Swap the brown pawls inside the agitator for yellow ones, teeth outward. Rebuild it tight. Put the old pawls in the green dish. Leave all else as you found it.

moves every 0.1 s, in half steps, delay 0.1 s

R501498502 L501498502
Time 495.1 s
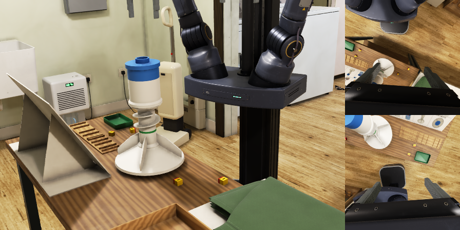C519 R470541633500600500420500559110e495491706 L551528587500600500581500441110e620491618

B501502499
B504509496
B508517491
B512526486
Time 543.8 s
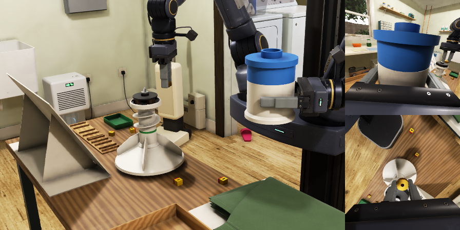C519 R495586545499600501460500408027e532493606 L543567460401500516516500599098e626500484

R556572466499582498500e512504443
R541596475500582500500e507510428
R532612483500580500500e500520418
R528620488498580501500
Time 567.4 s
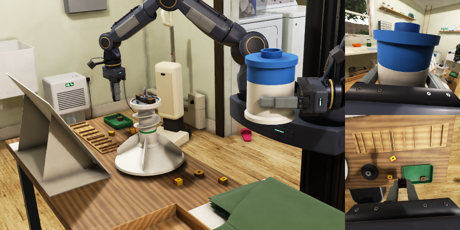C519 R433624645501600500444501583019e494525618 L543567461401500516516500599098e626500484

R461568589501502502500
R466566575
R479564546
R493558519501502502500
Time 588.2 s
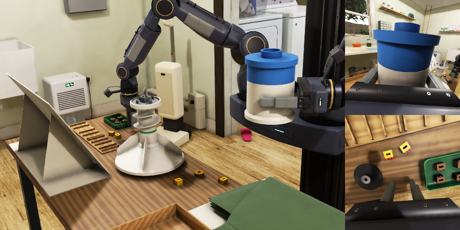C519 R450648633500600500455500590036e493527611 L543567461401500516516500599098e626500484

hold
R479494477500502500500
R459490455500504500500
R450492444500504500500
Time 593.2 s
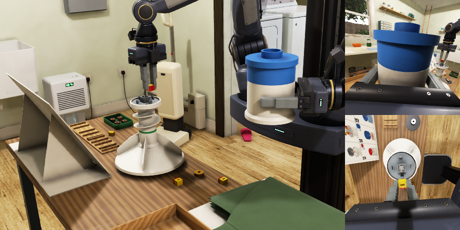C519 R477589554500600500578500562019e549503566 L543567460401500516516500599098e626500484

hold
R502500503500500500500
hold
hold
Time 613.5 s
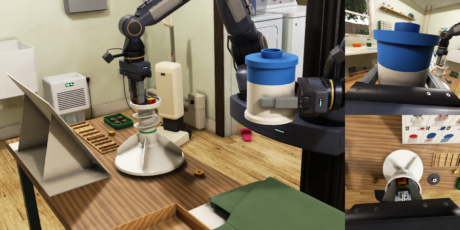C519 R466597555500600500437500578030e532501579 L543567460401500516516500599098e626500484

R500440504
R500436507
R491452527500498500506
R480476559500494500500
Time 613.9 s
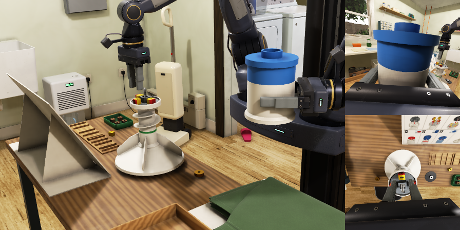C519 R466585557500600500437500577030e534498584 L544567460401500516516500599098e626500484

R467494592500492500500e481496535
R460500611500490500500
R457508615500490500500
R457522610500490500500
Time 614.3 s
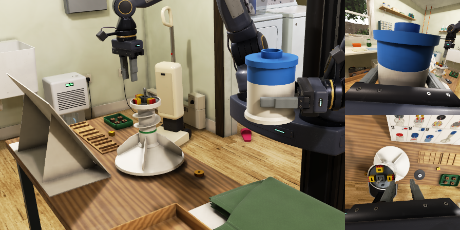C519 R457585579500600500432500573036e529497593 L543567461401500516516500599098e626500484

R456546601500490500500
R457568587500490500500
R458586577500492500500
R458594570501492502500e432548499
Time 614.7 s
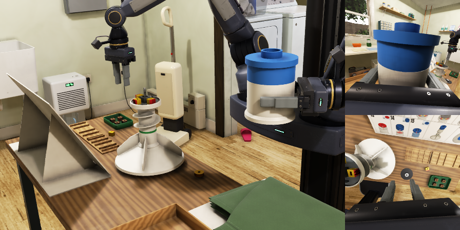C519 R448598598501600499426501568036e517503598 L543567461401500516516500599098e626500484

R460598569501492502500
R460600569501490502500
R458600570500490500500
R457600568498492501500
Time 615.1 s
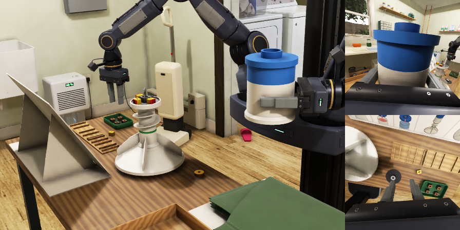C519 R439620613501600500422501562036e501516601 L543567461401500516516500599098e626500484

R458598565499492503500
R461596563501492502500
R471586545501494502500e456576520
R487578524e469562510
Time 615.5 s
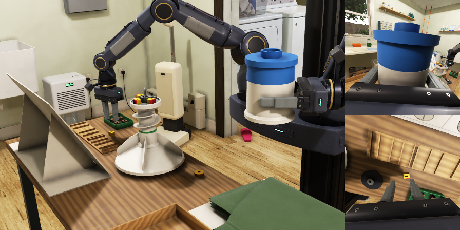C519 R431641626501600500418501558036e489534608 L543567461401500516516500599098e626500484

R497554507e482540504
R500524500e491520501
Re498504497
hold
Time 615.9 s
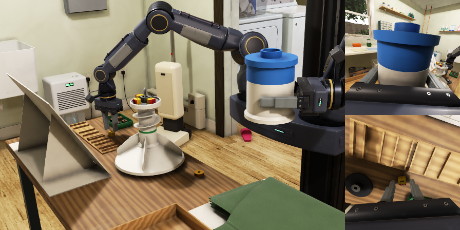C519 R430648626500600500418500558036e487539609 L543567461401500516516500599098e626500484

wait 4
R502498499
hold
hold
hold
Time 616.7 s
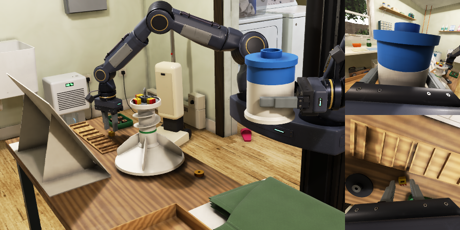C519 R430648626500600500418500558036e487539608 L543567461401500516516500599098e626500484

R503506501500498500500
R503514501
R501520502498496501500
R500516500498496501500
R502510499
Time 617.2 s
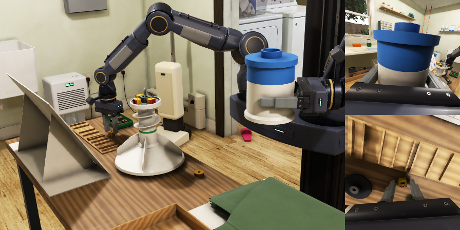C519 R430652626500600500417500556036e486541609 L543567461401500516516500599098e626500484

R502502499
hold
R501498502500500500464
hold
hold
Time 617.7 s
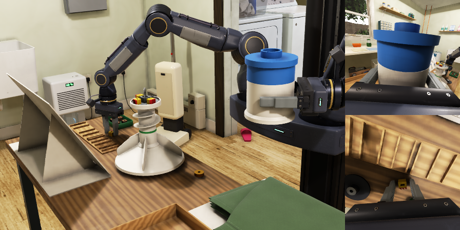C519 R430652626500600500417500556036e486541609 L543567461401500516516500599098e626500484

hold
hold
hold
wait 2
R503468498
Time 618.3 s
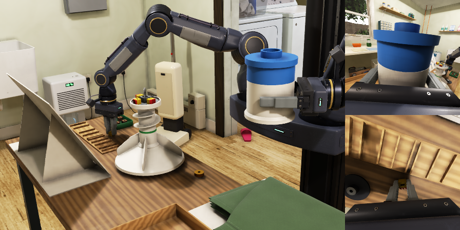C519 R430652626500600500417500556019e486541609 L543567461401500516516500599098e626500484

R506436494
R517412478500502500500
R530406461500506500500
R535400446500508500500e551424460
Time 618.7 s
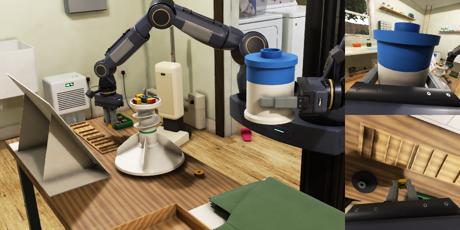C519 R432639623500600500418500557019e492528606 L543567461401500516516500599098e626500484

R540400438501508497500
R544396434501510497500
R544398438500510500500
R543396436500510500500
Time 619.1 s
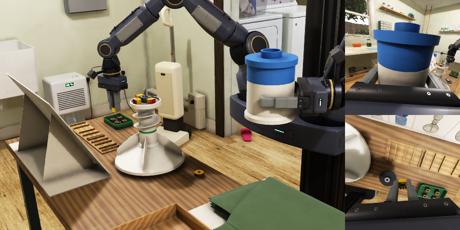C519 R441617609500600500422500562019e506511599 L543567461401500516516500599098e626500484

R543398436499510498500
R544398434499510498500
R547404434502508499500e567458487
R552418431502510499500e566464486
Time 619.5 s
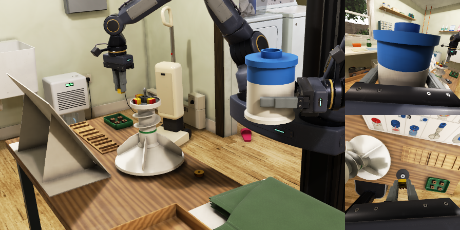C519 R450595595500600500426500568019e522500597 L543567461401500516516500599098e626500484

R561436428500510500500e564468489
R575458419499512498500
R581476418499512498500
R582488420500512500500
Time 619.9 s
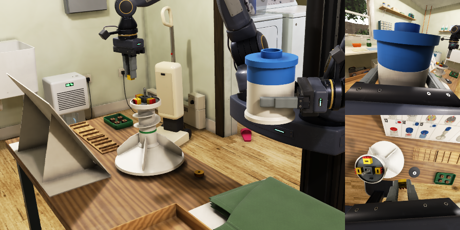C519 R464583579500600500432500573019e536494596 L543567461401500516516500599098e626500484

R576494428500510500500
R554512451499508498500
R529530475499504498500
R513540490e496508474
